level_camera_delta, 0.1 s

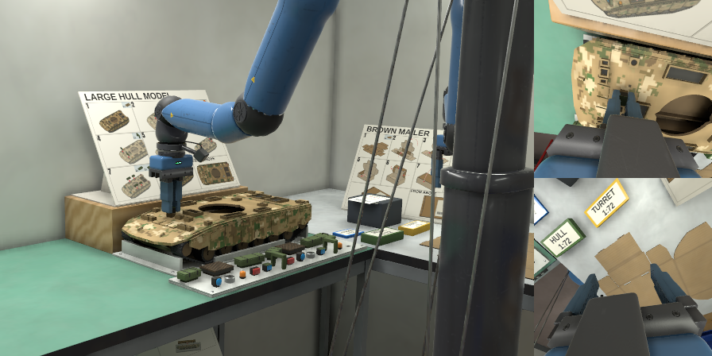R 494 291 1762, 0 100 0, 91 0 41, 94. L -218 336 1574, -1 100 0, 67 0 74, 14. Base. Camera 444, 0 16 99, 100 -3 0

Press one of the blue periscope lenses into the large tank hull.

R499500501500500500500 L500511500500500500486 B500500500
